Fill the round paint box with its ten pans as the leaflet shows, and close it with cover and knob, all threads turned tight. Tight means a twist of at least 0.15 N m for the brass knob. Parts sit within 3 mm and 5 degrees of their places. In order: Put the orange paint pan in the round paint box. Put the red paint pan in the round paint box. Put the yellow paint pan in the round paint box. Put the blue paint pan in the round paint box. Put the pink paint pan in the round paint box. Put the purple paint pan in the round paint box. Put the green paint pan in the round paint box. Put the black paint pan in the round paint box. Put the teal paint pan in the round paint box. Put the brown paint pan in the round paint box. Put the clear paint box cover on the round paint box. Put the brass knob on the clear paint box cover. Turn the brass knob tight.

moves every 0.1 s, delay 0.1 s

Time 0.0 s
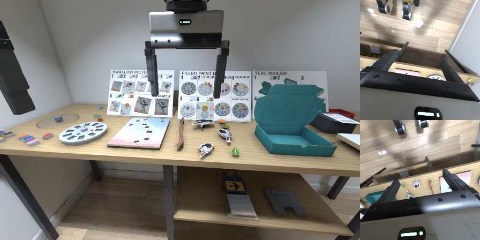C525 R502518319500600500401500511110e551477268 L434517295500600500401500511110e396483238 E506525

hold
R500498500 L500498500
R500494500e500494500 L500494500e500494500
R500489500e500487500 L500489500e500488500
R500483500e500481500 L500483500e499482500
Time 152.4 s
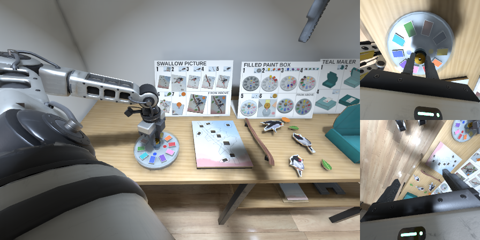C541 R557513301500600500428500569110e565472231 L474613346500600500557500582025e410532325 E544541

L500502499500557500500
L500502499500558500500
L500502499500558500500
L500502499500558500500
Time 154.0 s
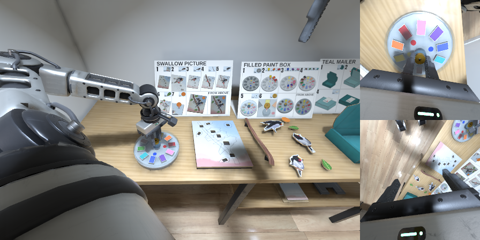C541 R557513301500600500428500569110e565472231 L474613346500600500425500434025e410532325 E544541

L499502501500558500500
L499502501500558500500
L499502501500558500500
L499502501500558500500
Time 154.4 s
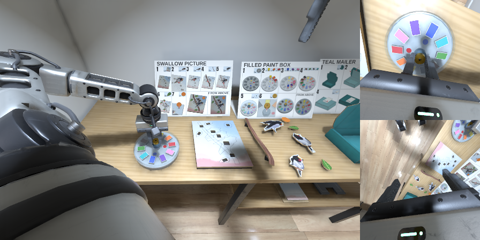C541 R557513301500600500428500569110e565472231 L474613346500600500401500512025e410532325 E544541

L499502501500558500500
L500502501500558500500
L500502501500554500500
L500502501500534500500
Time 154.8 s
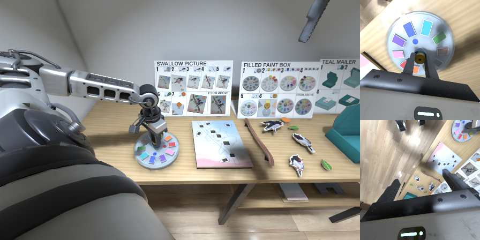C541 R557513301500600500428500569110e565472231 L474613346500600500442500581025e411532325 E544541

L500502500500513500500
hold
hold
L500502500500500500510
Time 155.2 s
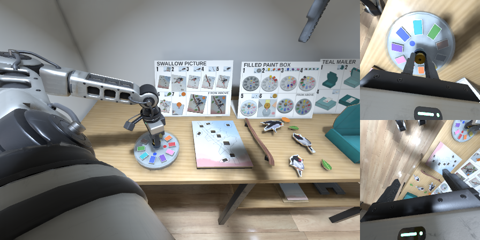C541 R557513301500600500428500569110e565472231 L474613346500600500452500588025e411532325 E544541

hold
hold
hold
L500499500501495500500
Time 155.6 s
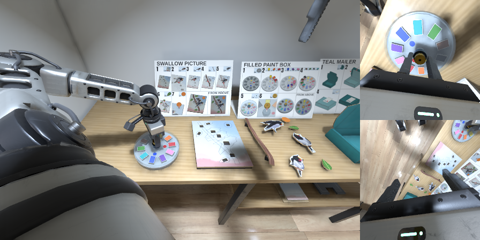C541 R557513301500600500428500569110e565472230 L474614346500600499452500588035e411533325 E544541

L500499500501476500500
L500499500500455500500
L500499501500444500500
L500499501500442500500
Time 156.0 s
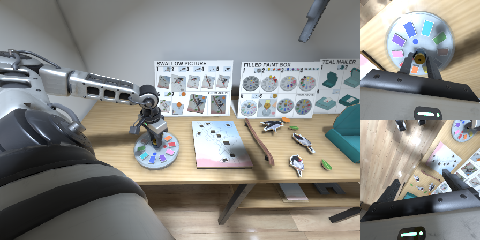C541 R557513301500600500428500569110e565472230 L474613346500600500413500549035e411532325 E544541

L500500500500442500500
L500500500500441500500
L500500500500441500500
L500500500500442500500
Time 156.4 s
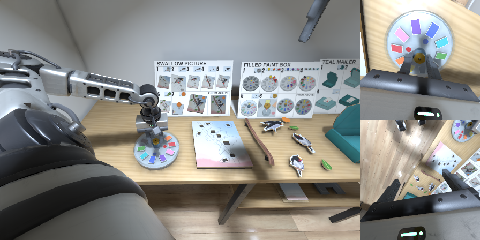C541 R557513301500600500428500569110e565472230 L474613346500600500406500466035e411532325 E544541

L500501499500442500500
L500501499500442500500
L500500500500442500500
L500500500500442500500
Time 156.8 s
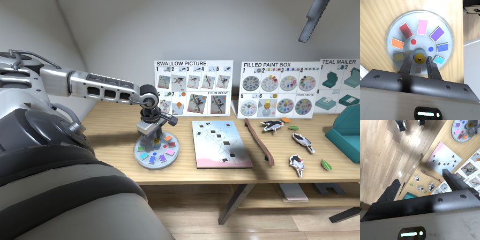C541 R557513301500600500428500569110e565472230 L474613346500600500463500407035e411532325 E544541

L500500500500441500500
L500500500500441500500
L500500500500442500500
L500500500500442500500
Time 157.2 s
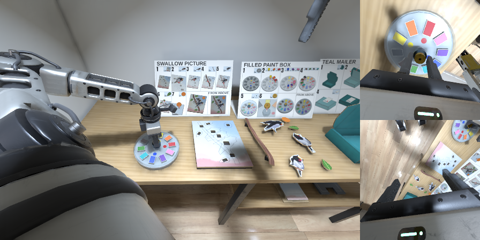C541 R557513301500600500428500569110e565472230 L474613346500600499547500412035e411532325 E544541

L500500500500442500500
L500500500500442500500
L500500500500442500500
L500500500500441501500
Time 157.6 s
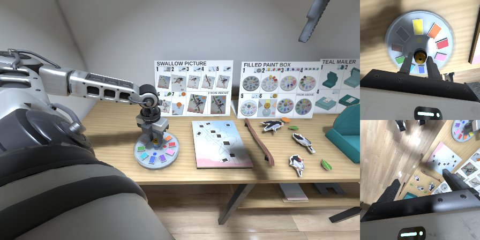C541 R557513301500600500428500569110e565472230 L474613346500600500597499477035e410532324 E544541

L500500500500441501500
L500500500500446500500
L500500500500466500500
L500500500500487500500
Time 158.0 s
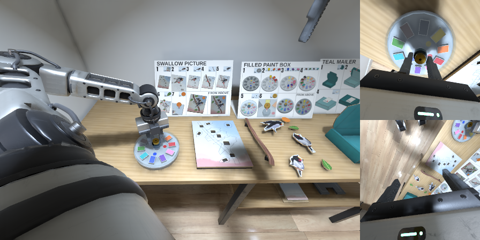C541 R557513301500600500428500569110e565472230 L474613346500600500588500547035e411532325 E544541

hold
hold
L500500500500500500485
hold
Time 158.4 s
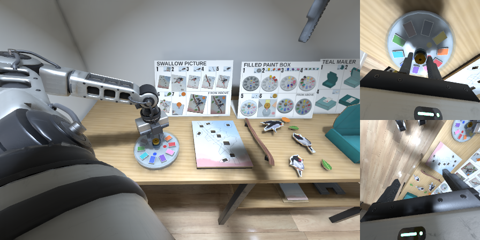C541 R557513301500600500428500569110e565472230 L474613346500600500587500549027e410532325 E544541

hold
hold
L500500500500504500500
L500501500500525500500
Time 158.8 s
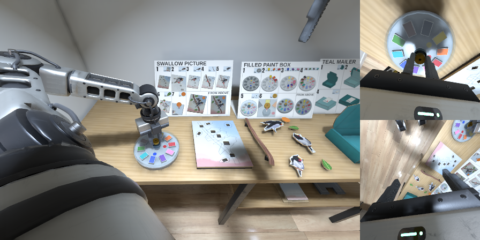C541 R557513301500600500428500569110e565472230 L474613346500600500588500547025e410532325 E544541

L500501500500547500500
L500501500500557500500
L500501500500559500500
L499501500500559500500
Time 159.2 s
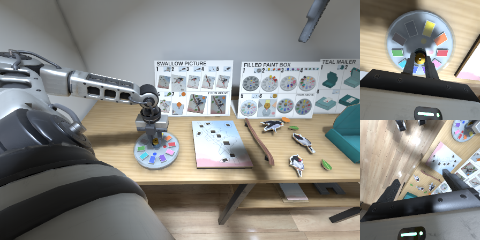C541 R557513301500600500428500569110e565472231 L474613346500600500596500473025e411532325 E544541

L499501500500559500500
L499501500500559500500
L499501500500560500500
L499501500500560500500
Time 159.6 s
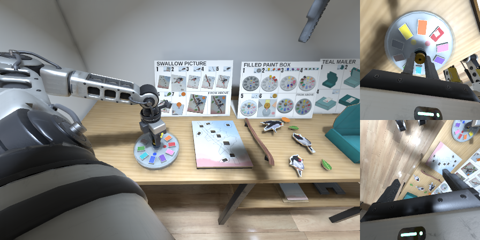C541 R557513301500600500428500569110e565472231 L474614346500600500542500409025e411533325 E544541

L499501500500559500500
L499501500500559500500
L499501500500560500500
L499501500500560500500
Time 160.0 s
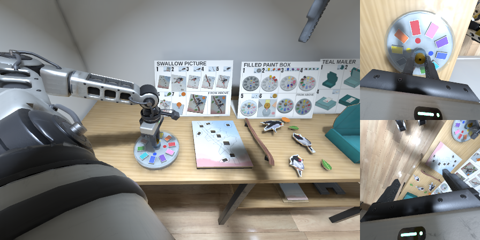C541 R557513301500600500428500569110e565472231 L474614346500600500457500410025e411532325 E544541

L499501500500559500500
L499501500500559500500
L499501500500560500500
L499501500500560500500
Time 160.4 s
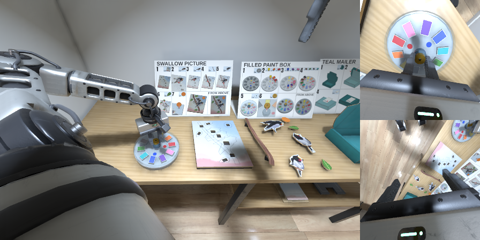C541 R557513301500600500428500569110e565472231 L474614346500600500403500474026e410532325 E544541

L499501500500556500500
L500501500500537501500
L499501500500515501500
hold
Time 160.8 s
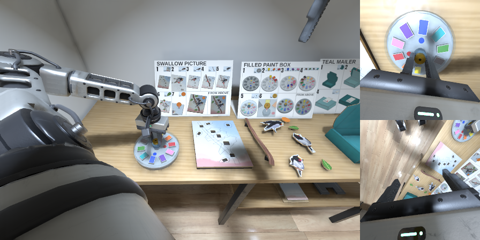C541 R557513301500600500428500569110e565472231 L474614346500600500404500527027e411532325 E544541

hold
L499502500500524500500
L500503500500545500500
L500503500500535500504
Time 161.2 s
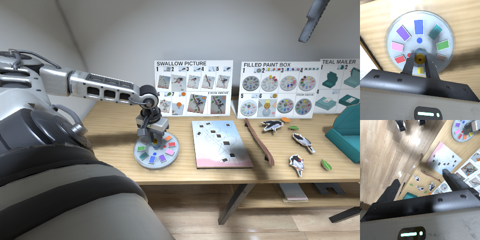C541 R557513301500600500428500569110e565472231 L474614346500600500417500556026e411532325 E544541

hold
L500502500500503500500
hold
hold
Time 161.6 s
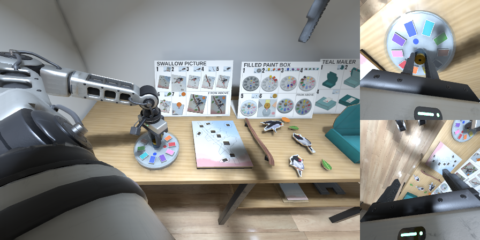C541 R557513301500600500428500569110e565472231 L474614346500600500424500565026e411532325 E544541

hold
L500502500500520500500
L500502500500536500500
L500501500500528500500
L500501500500511500500
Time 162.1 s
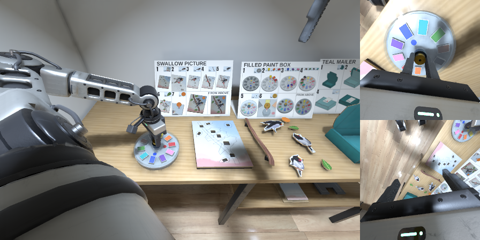C541 R557513301500600500428500569110e565472231 L474614346500600500447500585028e411532325 E544541

hold
L500500500500501500500
hold
hold
L500500500500500500510
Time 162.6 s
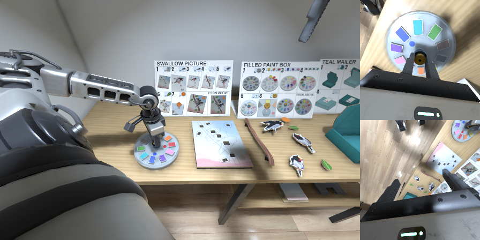C541 R557513301500600500428500569110e565472230 L474614346500600500451500587027e411532325 E544541

L500500500500500500508
hold
hold
L500500500500497500500
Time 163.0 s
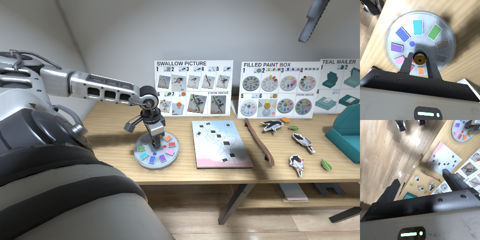C541 R557513301500600500428500569110e565472230 L474614346500600500451500587035e411532325 E544541

L500498500500479500500
L500497500500458500500
L500497501500448500500
L500499500500450500500
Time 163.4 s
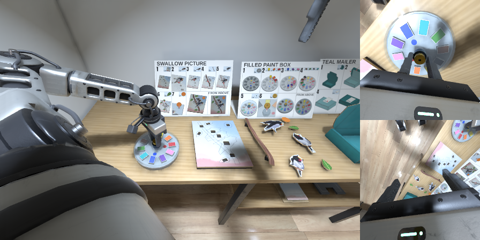C541 R557513301500600500428500569110e565472230 L474614346500600500421500561035e411532325 E544541

L500500500500469500500
L500500500500488500500
hold
hold
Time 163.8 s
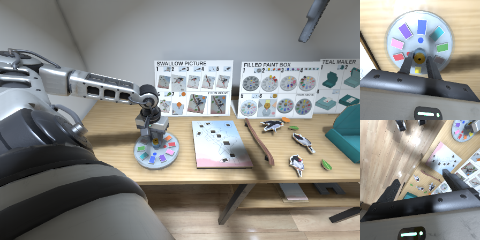C541 R557513301500600500428500569110e565472230 L474613346500600500404500527035e411532325 E544541

L501500500500501500486
hold
L500500500
hold
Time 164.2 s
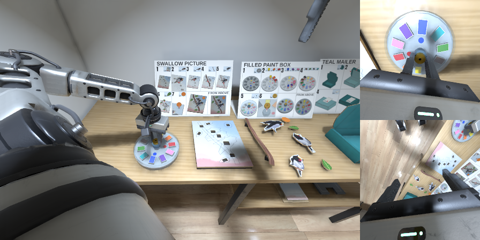C541 R557513301500600500428500569110e565472230 L474613346500600500404500527027e411532325 E544541

L499501500500501500500
L500502500500505500500
L500504500500509500500
hold
hold
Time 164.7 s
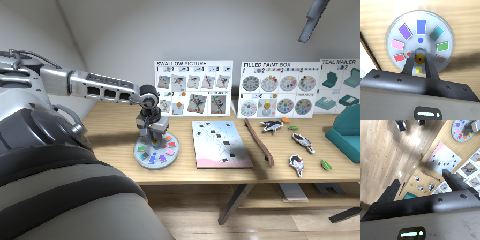C541 R557513301500600500428500569110e565472231 L474614346500600500406500535027e411532325 E544541

hold
L499504500499501500518
hold
L500502500500500500500
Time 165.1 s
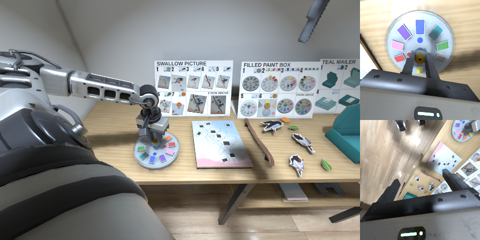C541 R557513301500600500428500569110e565472230 L474614346500600500407500536045e411533325 E544541

hold
L500496500
L500491500
L500481500
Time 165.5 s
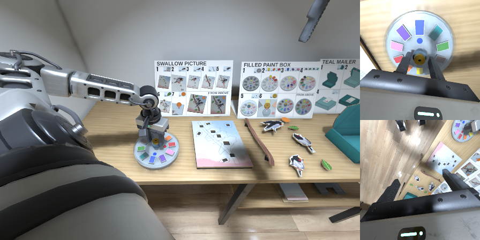C541 R557513301500600500428500569110e565472230 L474614346500600500407500536045e410531324 E544541

L500467500500498500500
L500459500500489500500e494484493
L501460500500475500500e494487493
L500467500500465500500
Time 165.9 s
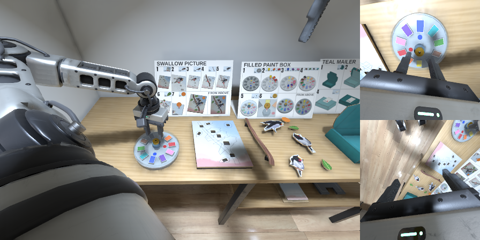C541 R557513301500600500428500569110e565472231 L474600346500600500403500525045e408525322 E544541

L499477499499461500500
L500483500500460500500
L501488500500461500500
L501491500500465500500
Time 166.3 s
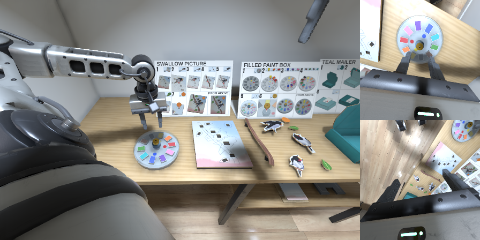C541 R557513301500600500428500569110e565472230 L474590346500600500405500468045e408522321 E544541

L500493501500472500500
L500495501500482500500
L500498500500492500500
hold
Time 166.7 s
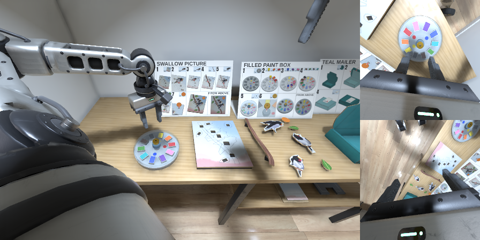C541 R557513301500600500428500569110e565472230 L474587346500600500422500437045e408522321 E544541

hold
hold
hold
hold
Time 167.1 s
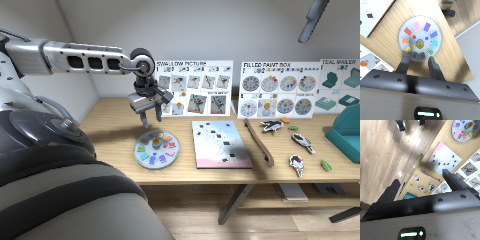C541 R557513301500600500428500569110e565472230 L474587346500600500422500437045e408522321 E544541

hold
hold
hold
hold
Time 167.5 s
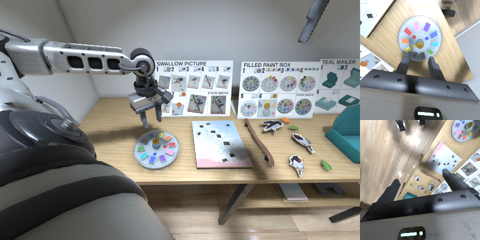C541 R557513301500600500428500569110e565472230 L474587346500600500422500437045e408522321 E544541

done
